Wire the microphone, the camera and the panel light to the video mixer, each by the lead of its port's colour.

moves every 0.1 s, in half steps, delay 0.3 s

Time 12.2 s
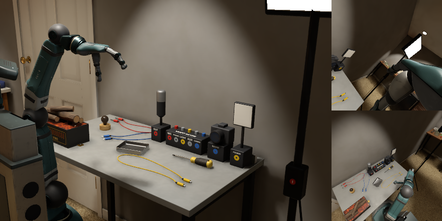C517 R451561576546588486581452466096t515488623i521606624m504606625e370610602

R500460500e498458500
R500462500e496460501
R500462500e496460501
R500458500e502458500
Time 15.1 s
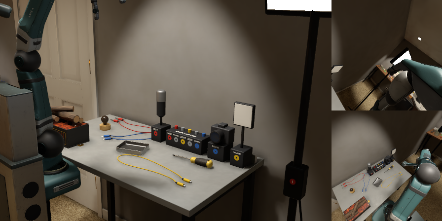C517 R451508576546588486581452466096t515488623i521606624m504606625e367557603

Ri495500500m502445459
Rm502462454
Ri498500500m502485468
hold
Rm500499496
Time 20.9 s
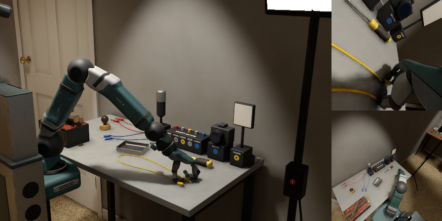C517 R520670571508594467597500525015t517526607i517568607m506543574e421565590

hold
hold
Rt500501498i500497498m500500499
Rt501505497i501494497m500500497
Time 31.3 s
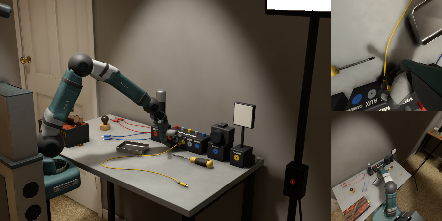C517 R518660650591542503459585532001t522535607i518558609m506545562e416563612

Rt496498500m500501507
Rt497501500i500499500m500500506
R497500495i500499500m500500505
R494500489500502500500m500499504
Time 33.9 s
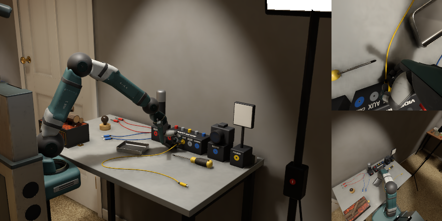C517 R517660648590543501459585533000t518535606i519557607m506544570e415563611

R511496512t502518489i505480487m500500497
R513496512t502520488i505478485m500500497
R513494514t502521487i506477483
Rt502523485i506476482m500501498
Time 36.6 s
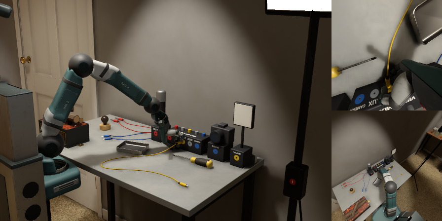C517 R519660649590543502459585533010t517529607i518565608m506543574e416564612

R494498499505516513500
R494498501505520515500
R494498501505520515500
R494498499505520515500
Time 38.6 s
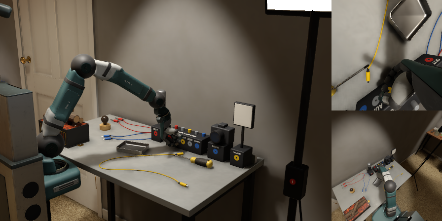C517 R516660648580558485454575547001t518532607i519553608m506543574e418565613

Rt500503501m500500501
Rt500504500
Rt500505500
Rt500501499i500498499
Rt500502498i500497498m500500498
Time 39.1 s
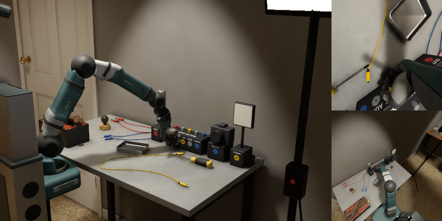C517 R516660648580558485454575547000t518538607i519552608m506543574e418565613

Rm500500497
Rm500500497
Rm500500497
R497496497504508501500t500500499i500500499
R494490493510522500500t500493502i499508500m500500501
R492486490515530501500t500485501i498517501m500500502
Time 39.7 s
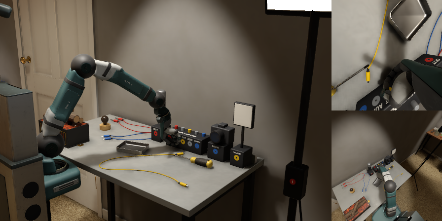C517 R516660648580558485454575547000t517540606i519551608m506543572e418565613

R491484488515534501500t500484501i498519500m500500502
R491486488517534503500t499488501m500500502
R489486488517534503500t499495500m500500502
R487488488517534503500t500498499
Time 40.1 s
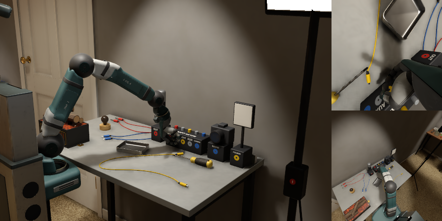C517 R515658647578559478461572557003t517533607i518559608m507543571e416564612

R487490486517534503500
R487492486516534501500
R485492489516532501500
R483494489517532503500
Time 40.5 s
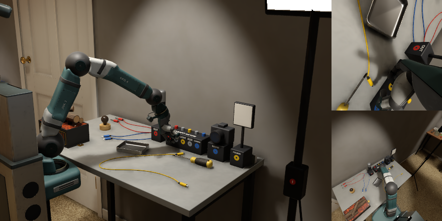C517 R512655643569564467477563574020t517522607i517572607m507543574e413562610

R483494489519534502500
R485496487519534502500
R485496487519532502500
R483498487519532502500
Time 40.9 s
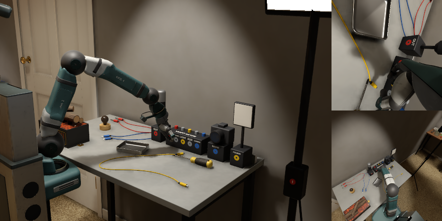C517 R509654640559570460496553585021t517522606i517572607m507543574e409560608

R483496489519532502500
R483498489519532502500
R483498489519532502500
R483498487519532502500
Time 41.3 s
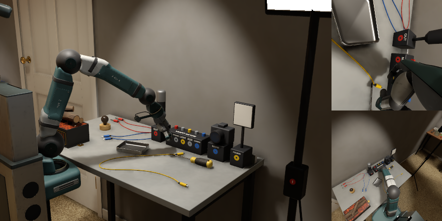C517 R505653638548576457517540590021t517522606i517572607m507543574e405559606

R483500487519532502500
R483500487519532502500
R481500490519532502500
R483500489521530502500
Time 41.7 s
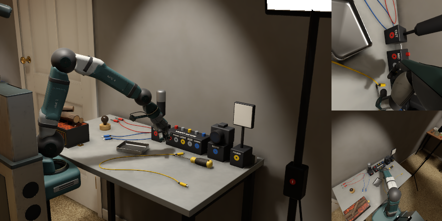C517 R501653635536583458539528588021t517522606i517572607m507543574e401558604

R483502487521530502500
R485500487521532502500
R483500485521532502500
R486502484521530502500
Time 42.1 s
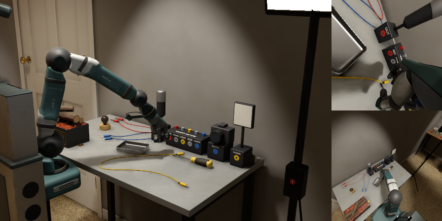C517 R496654633524591465560514578021t517522606i517572607m507543574e396557601

R490502484521530502500
R499502484521530502500
R510502488521532502500
R516502490521530502500
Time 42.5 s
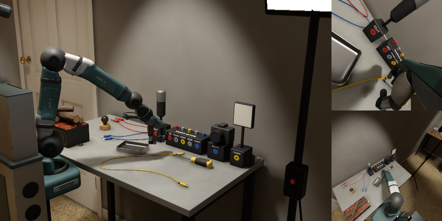C517 R493654631517595474575505566021t517522606i517572607m507543574e393556600

R519502494521530502500
R520502496523530501500
R520502498522530499500
R520502500522528499500
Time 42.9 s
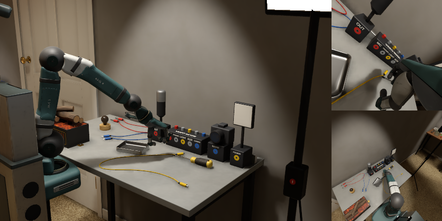C517 R494655629510598486588497547021t517522606i517572607m507543574e393556599

R520500500524528499500
R520502500525530501500
R520502500525528501500
R520502500524528499500
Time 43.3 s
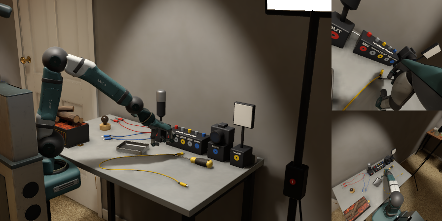C517 R498655629508600501596492525021t517522606i517572607m507543574e395557600

R520502500524528499500
R520504500525528501500
R521504502527526500500
R519504502526526498500
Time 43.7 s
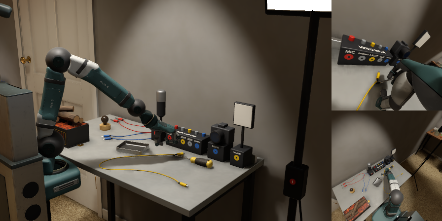C517 R503655630510597520599490499021t517522606i517572607m507543574e399557600

R518506500526526498500
R520508500527526500500
R521508502527526500500
R519512504524522499500
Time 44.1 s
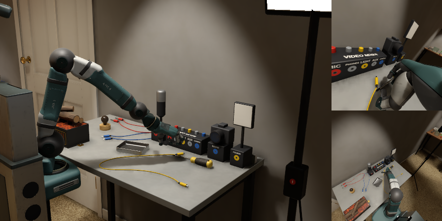C517 R507656631515593534598492480021t517522606i517572607m507543574e402558601

R520520506520518500500
R518524506512510499500
R511524506
R505518505502500500500
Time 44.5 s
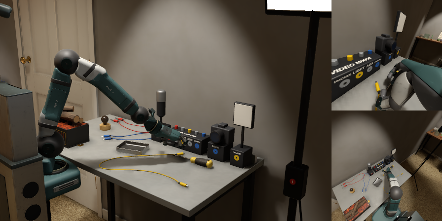C517 R512657632522585548592498461021t517522606i517572607m507543574e406559602

hold
R500502500
hold
hold
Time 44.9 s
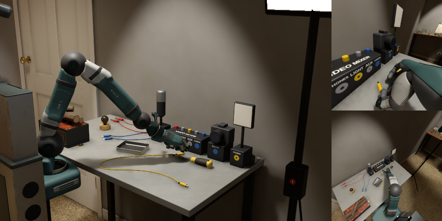C517 R514662634525582552590500457021t517522606i517572607m507543574e411561603

hold
R506514509500498500500
R510526516
R510530516500496500500
R506526511
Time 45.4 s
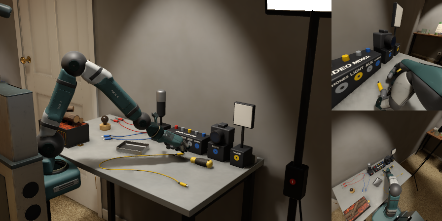C517 R515663634525582552590500457021t517522606i517572607m507543574e412561603

R504522507
R503514505
R500506502
hold
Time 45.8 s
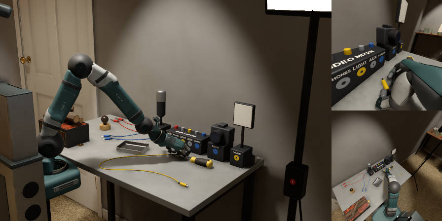C517 R516669637523582552591500459021t517522606i517572607m507543574e417563605

hold
Rt500505500i500495500
hold
hold
Ri501496500
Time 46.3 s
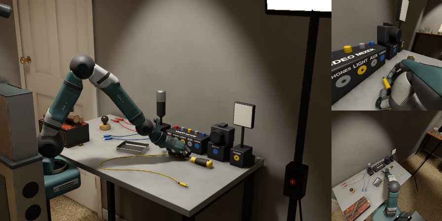C517 R517670637524582553591500459020t517522606i517572607m507543574e419564605

Ri501496500
Rt500502500i501496500
Rt500503500i500496500
Rt500504500i500496500
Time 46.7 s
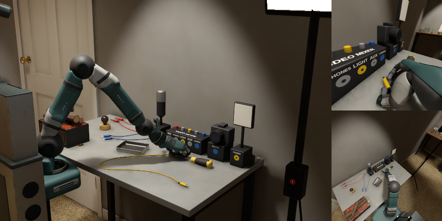C517 R516670637523582553591500459013t518527606i518566607m507543574e419564605

Rt500504500i500496500
Rt500504500i501495500
Rt499498500
Rt500500499i500499499
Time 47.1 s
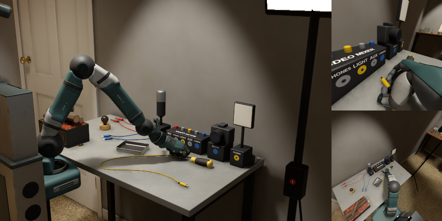C517 R516670637523582553591500459008t518530606i518561608m507543574e419564605

Rt500503498i500498498m500500498
Rt501509497i501494497m500500497
Rt500507498m500500497
Rt500503499i500497499m500500497
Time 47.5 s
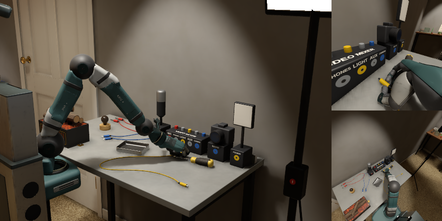C517 R517670637523582553591500459005t518530606i519558607m507543574e419564605

Rt500501500m500500497
Rm500500497
Rm500500497
Rm500500497
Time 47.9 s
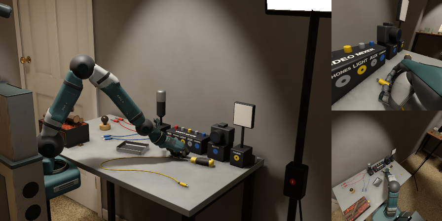C517 R516670637524582553591500459001t518534605i519557607m507543570e419564605

hold
R500498500m500501498
R498482502t500502499i501496498m500501498
R494462501498498500500t500503499i501495498m500501498
R488438492498500500500m500501498
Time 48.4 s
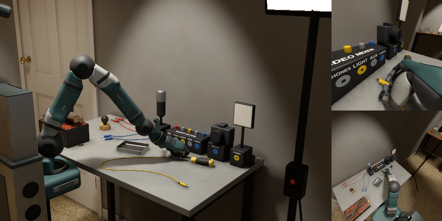C517 R516670637524582552591500459001t518534606i519557607m507543566e419564605

R487422476498502502500
R490418455498508502500
R499424437497510503500
R519440424497514503500t501504499i501495498
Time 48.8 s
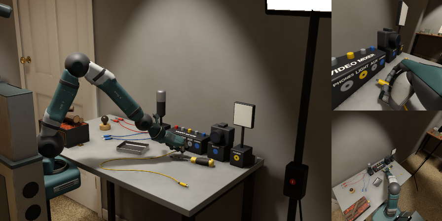C517 R515662637523582552591500459001t518534606i519556607m507545563e413561604

R539456416497516503500t501505498i501494497
R557474414497516503500t501506497i501493496
R566484414498516502500t501505498i501494497
R570492417498514500500t501506497i502493496
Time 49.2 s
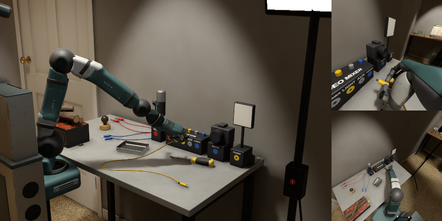C517 R516646624526584549588501453001t518534606i519556608m507545563e401558599

R575498421498512500500t501507497i502492496
R581512428498510502500t501508496i501491495
R585524439498508502500t501509495i501490494
R585540457498504500500
